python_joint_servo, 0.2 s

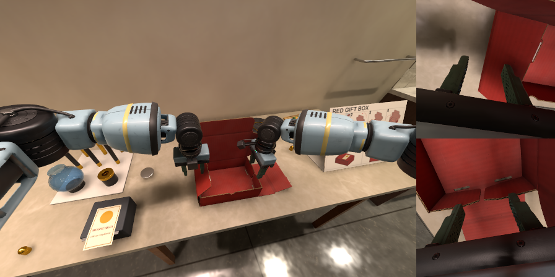R joints 114 36 -110 91 92 -71 -45, 526 -202 81, -1 1 -100, 99 16 -1, 67. L joints 115 20 -102 98 88 -78 86, 478 55 128, 5 0 -100, 15 -99 0, 50. Torso joints 447. Base. Head 0 42. Camera 172 1 568, 74 0 -67, 0 -100 0
right.servo_j([1.989, 0.631, -1.914, 1.596, 1.611, -1.247, -0.785])
right.gripper.move(0.067)
left.servo_j([2.002, 0.357, -1.779, 1.711, 1.540, -1.368, 1.509])
left.gripper.move(0.050)
torso.move(0.447)
base.move(0.000, 0.000, 0.000)
head.move(0.000, 0.733)

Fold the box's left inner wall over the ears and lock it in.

right.servo_j([1.969, 0.617, -1.925, 1.574, 1.625, -1.256, -0.803])
right.gripper.move(0.066)
left.servo_j([1.982, 0.297, -1.832, 1.739, 1.365, -1.318, 1.639])
left.gripper.move(0.051)
torso.move(0.446)
